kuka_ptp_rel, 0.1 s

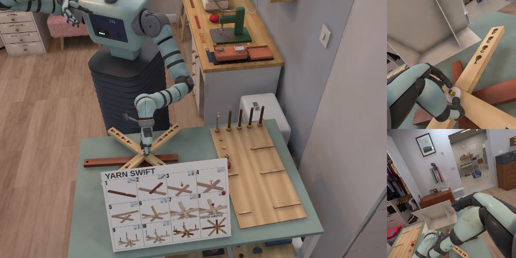R joints 109 56 -48 132 -135 73 -60, 342 72 499, -2 91 -42, 100 4 4, 81, tips 13 -10 103, 18 89 104, 3 90 105. L joints 28 42 -5 96 49 -96 92, 565 395 60, 17 -17 -97, -72 -69 0, 13, tips 14 -21 91, 15 -56 92, 5 -38 53. Torso joints 253. Base. Camera 1385 941 1185, -65 -26 -72, -36 93 -1

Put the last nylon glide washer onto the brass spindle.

L: PTP_REL {A1 -0.11, A2 0.03, A3 -0.01, A4 -0.12, A5 -0.11, A6 0.30, A7 -0.15}
L: GRIP(0.0)
